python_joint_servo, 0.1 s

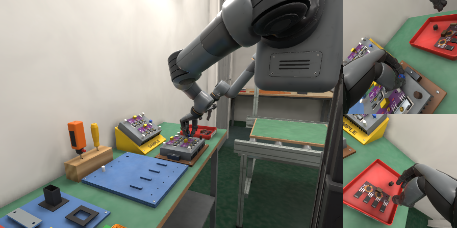R joints 38 90 -90 87 -4 2 101, 510 -485 83, -1 1 -100, 100 8 -1, 31, tips 17 23 124, 26 70 125, 6 71 124, -13 40 66. L joints 71 -5 -88 54 -145 57 -102, 487 -232 56, 1 0 -100, -96 27 -1, 10, tips 15 -32 123, 25 -59 124, 6 -60 124, -14 -42 56. Torso joints 807. Base. Camera 38 665 414, 51 -82 -24, -85 -52 -2
right.servo_j([0.670, 1.570, -1.572, 1.526, -0.071, 0.038, 1.770])
right.gripper.move(0.031)
right.move_thumb(0.017, 0.023, 0.124)
right.move_index(0.026, 0.070, 0.125)
right.move_middle(0.006, 0.071, 0.124)
right.move_ring(-0.013, 0.040, 0.066)
left.servo_j([1.234, -0.086, -1.531, 0.947, -2.534, 0.991, -1.773])
left.gripper.move(0.010)
left.move_thumb(0.015, -0.032, 0.123)
left.move_index(0.025, -0.059, 0.124)
left.move_middle(0.006, -0.060, 0.124)
left.move_ring(-0.014, -0.042, 0.056)
torso.move(0.807)
base.move(0.000, 0.000, 0.000)

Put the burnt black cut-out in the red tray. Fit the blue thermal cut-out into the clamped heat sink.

right.servo_j([0.670, 1.570, -1.573, 1.527, -0.071, 0.037, 1.771])
right.gripper.move(0.032)
right.move_thumb(0.016, 0.023, 0.124)
right.move_middle(0.006, 0.071, 0.125)
left.servo_j([1.233, -0.084, -1.531, 0.948, -2.533, 0.990, -1.774])
left.gripper.move(0.013)
left.move_thumb(0.015, -0.031, 0.123)
left.move_index(0.024, -0.060, 0.124)
left.move_middle(0.006, -0.063, 0.124)
left.move_ring(-0.013, -0.042, 0.056)
